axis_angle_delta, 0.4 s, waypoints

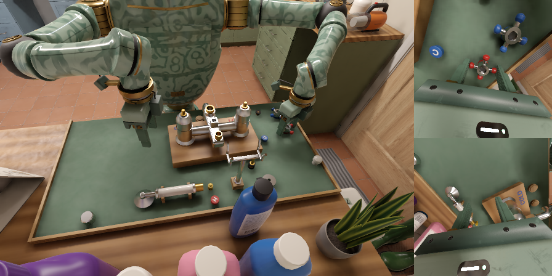R 518 -90 1037, 0 1 -100, -97 24 0, 54. L 455 353 921, -1 0 -100, -43 90 1, 58. Base. Camera 892 -19 1440, -63 13 -76, 17 98 3

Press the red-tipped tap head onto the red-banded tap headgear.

right position: -0.1 0.1 0.0; rotation: -0.42 -0.79 0.45 0.3
left position: 0.0 -0.2 1.6; rotation: -0.09 -0.94 0.34 0.1; gripper: 4.8
base: 0.0 0.0 0.0
